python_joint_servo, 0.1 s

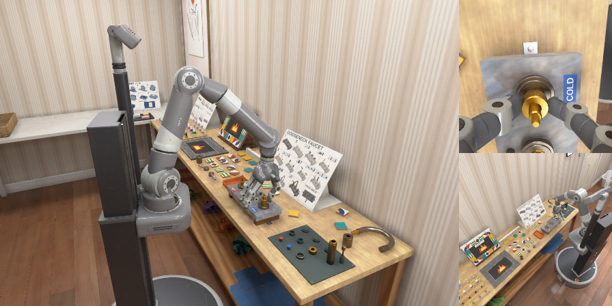R joints -39 18 -36 120 -1 57 150, 490 57 103, -5 0 -100, -98 -17 5, 24, tips 0 -26 176, 30 95 177, 0 22 179, -30 95 176. Torso joints 621. Base. Camera 159 -1099 822, 14 91 -39, 99 -16 -1
arm.servo_j([-0.685, 0.322, -0.628, 2.088, -0.017, 0.996, 2.613])
arm.gripper.move(0.024)
arm.move_thumb(0.000, -0.026, 0.176)
arm.move_index(0.030, 0.095, 0.177)
arm.move_middle(0.000, 0.022, 0.179)
arm.move_ring(-0.030, 0.095, 0.176)
torso.move(0.621)
base.move(0.000, 0.000, 0.000)

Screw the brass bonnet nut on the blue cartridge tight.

arm.servo_j([-0.682, 0.319, -0.624, 2.090, -0.021, 0.994, 2.591])
arm.gripper.move(0.028)
arm.move_thumb(0.000, -0.028, 0.176)
arm.move_index(0.030, 0.094, 0.177)
arm.move_middle(0.000, 0.024, 0.179)
